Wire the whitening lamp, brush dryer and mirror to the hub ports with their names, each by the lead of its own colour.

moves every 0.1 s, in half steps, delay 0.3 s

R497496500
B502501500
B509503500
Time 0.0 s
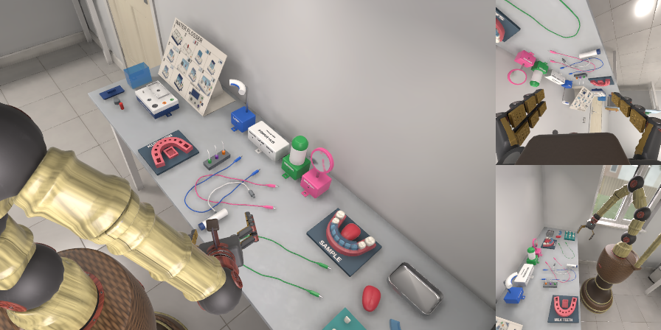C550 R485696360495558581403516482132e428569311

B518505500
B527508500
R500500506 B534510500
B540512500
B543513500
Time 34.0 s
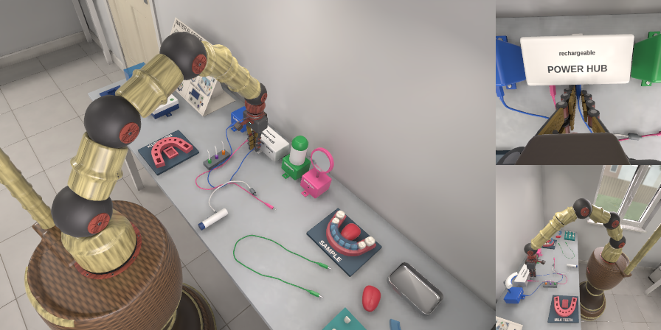C550 R511756488504600503564500423011e462613427

R519484512
R509488505
R500492497506502497500
R498492496
hold
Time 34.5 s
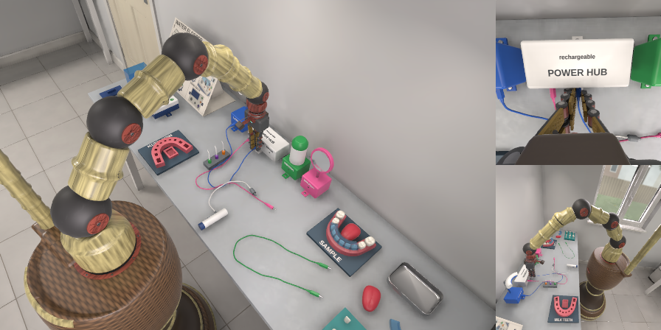C550 R512756489503600502565500424011e463614428

hold
R497494494501500499500
R495496493500500500500
hold
hold
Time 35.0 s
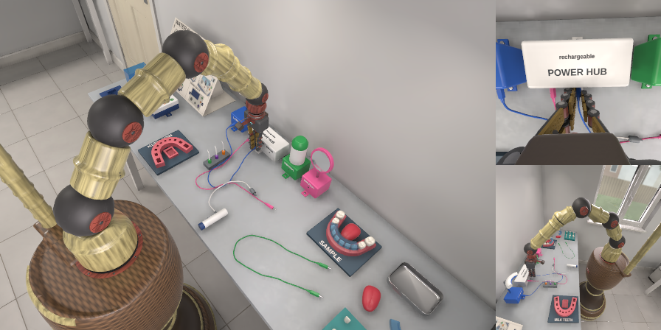C550 R512756489504600504564501423011e462612427

R495498493499500501519
hold
hold
hold
hold
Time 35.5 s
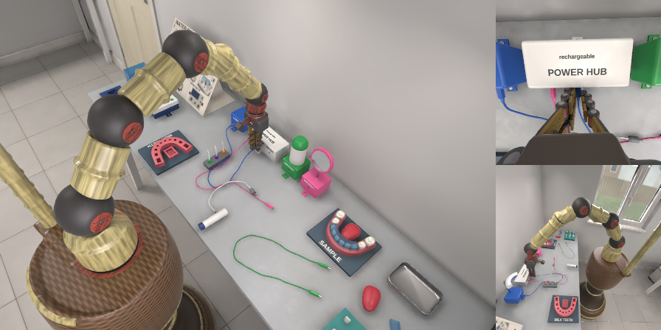C550 R512756489504600504564501424011e462612427

hold
R500498497
hold
hold
hold
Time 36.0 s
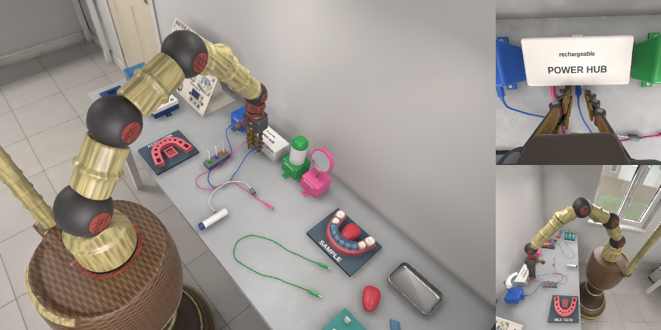C550 R511756488504600504564500424030e462612427

R491482489
R484468479
R480454463503502500500
R482454445501506501500
R492462430500524500500
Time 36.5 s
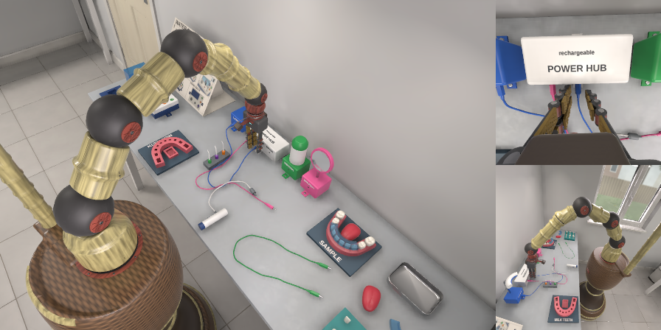C550 R510755487503600503564500424030e462611426

R503476421499542501500
R510490419497556503500
R518496421497560503500
R520500423499562501500
R521502421499562501500
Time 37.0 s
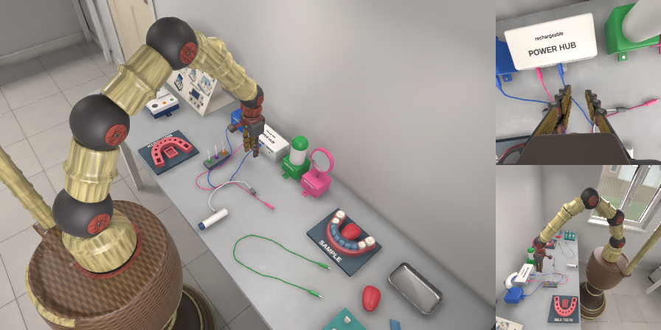C550 R508746472504600504548501412030e458599417

R520504420499562501500
R521504421499562499500
R521506421499562499500
R521506421499560499500
R521506424499560499500
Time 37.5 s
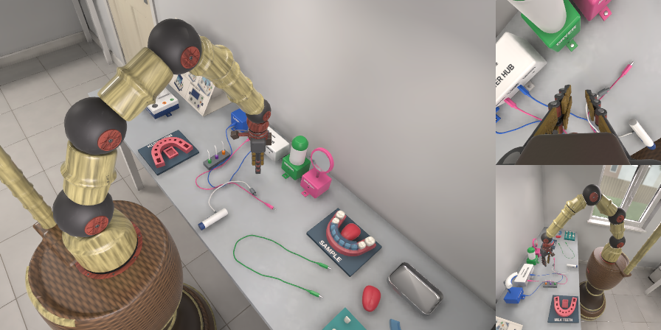C550 R513747453504600501495501400030e461596408

R521504424499558499500
R518506421499546499500
R520504426499530499500
R516502441499516499500
R510500460
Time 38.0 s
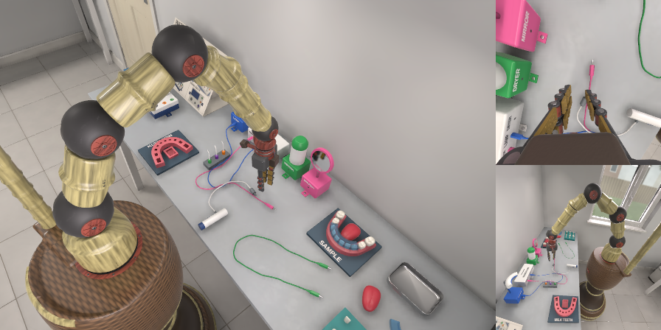C550 R518750433504600498445500416030e465594400

R502500480
R500498492
hold
R499496499
hold
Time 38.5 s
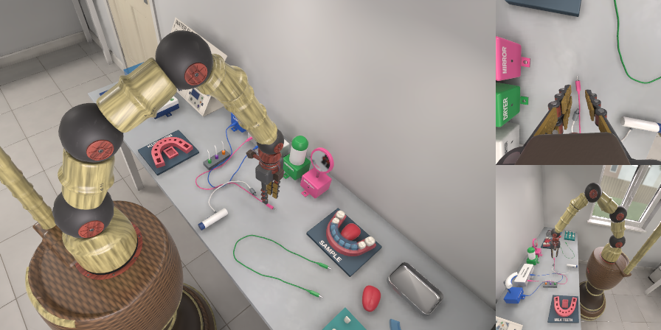C550 R522751422504600497437500422030e468594393

hold
hold
hold
R496496502
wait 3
R494516503500496500500
R492536506500494500500
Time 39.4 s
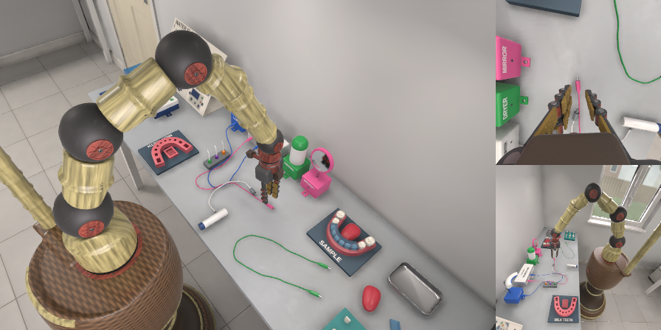C550 R521751423505600497437500422030e468594394

R492550506500494500500
R497548503500496497500
R497538500
R497524500501498499500
R497510500
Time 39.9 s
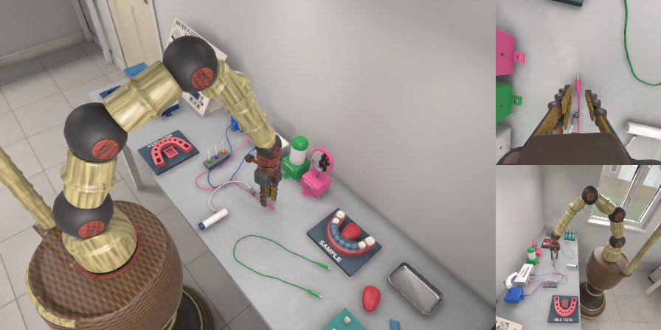C550 R521758424504600496440500420030e470598396

hold
R496504496499500501490
R497504497499500501490
R497504497500500500490
Re510506512
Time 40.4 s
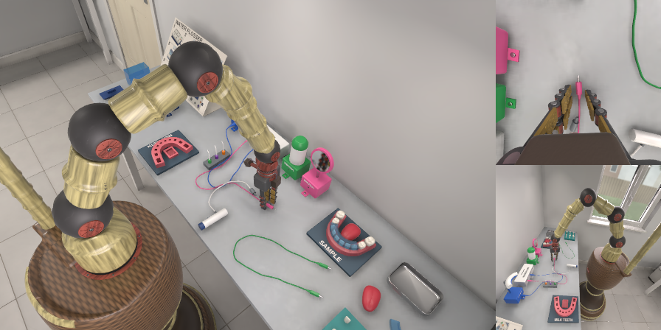C550 R521762424505600497441501419030e473602398

R494504497499500499500
R494504497497500500473
R494504495
hold
hold
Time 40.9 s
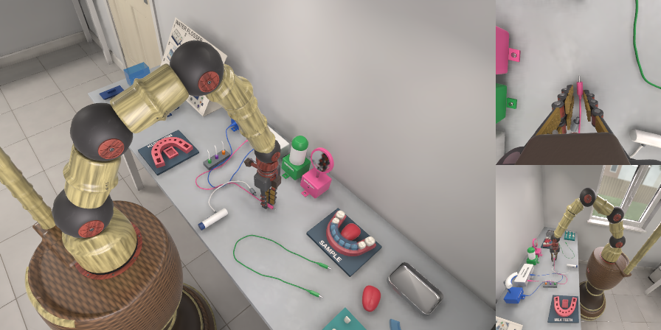C550 R521763424506600497441501419020e473602398

hold
hold
hold
hold
hold
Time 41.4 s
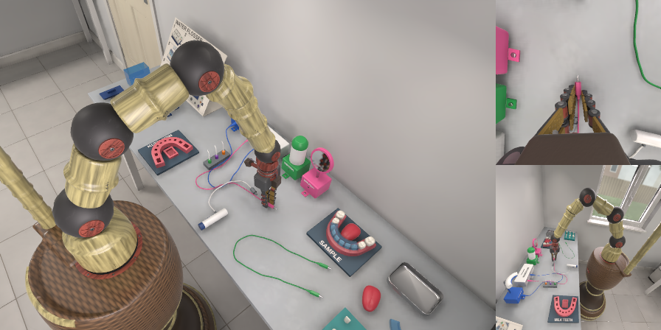C550 R521763424505600497441501419012e473602398

hold
hold
R501486496
R510470495499496501500
R524460500500480500500
R528464499500462500500
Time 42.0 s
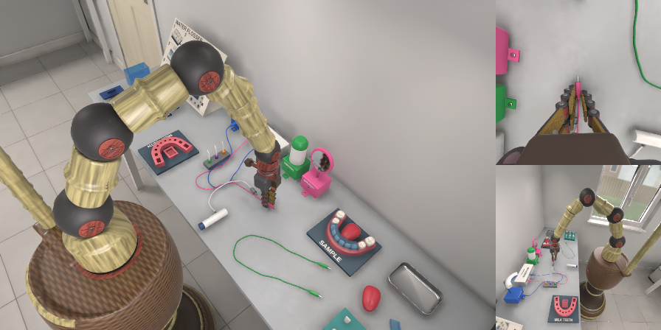C550 R521763424505600497441501419011e473602398

R531474502500448500500
R531482502501442501500
R531490502500438500500
R533492500500438500500
R533494500500438500500
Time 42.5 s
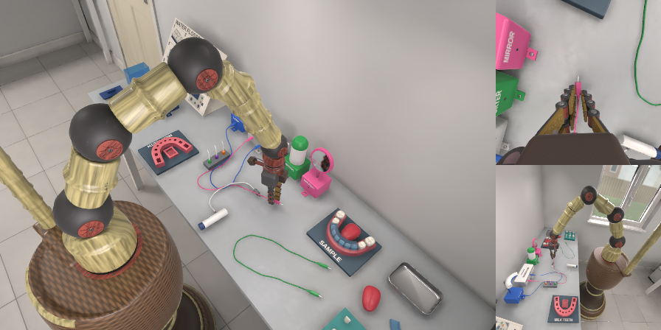C550 R527756424505600498461500408011e473598395

R533496500501438499500
R531498502500438497500
R533498503500438497500
R530496506500436497500
R531498507501440496500
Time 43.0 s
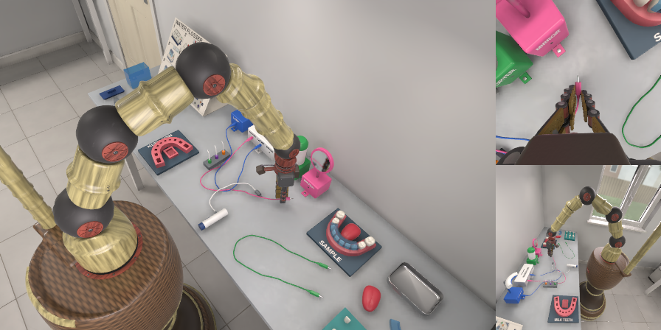C550 R535755424504600501514500401011e477600394

R536500511500454497500
R540500518501472499500
R536500520
R526498519
R512496511
